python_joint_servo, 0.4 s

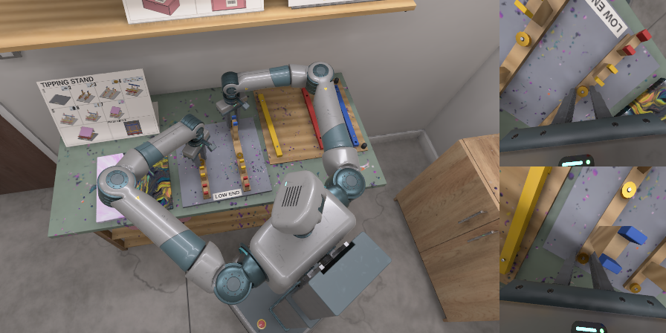R joints 100 36 -100 94 -83 85 -119, 645 -205 49, 0 0 -100, 7 100 0, 35. L joints 107 18 -108 101 104 -75 103, 573 26 50, 0 0 -100, -41 91 0, 35. Torso joints 607. Base. Camera -43 283 1228, 35 -30 -89, -63 -77 1
right.servo_j([1.738, 0.633, -1.752, 1.643, -1.443, 1.481, -2.080])
right.gripper.move(0.035)
left.servo_j([1.863, 0.311, -1.888, 1.760, 1.807, -1.304, 1.796])
left.gripper.move(0.035)
torso.move(0.607)
base.move(0.000, 0.000, 0.000)

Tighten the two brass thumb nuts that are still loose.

right.servo_j([1.735, 0.633, -1.748, 1.642, -1.445, 1.483, -2.141])
left.servo_j([1.864, 0.309, -1.890, 1.757, 1.810, -1.304, 1.846])
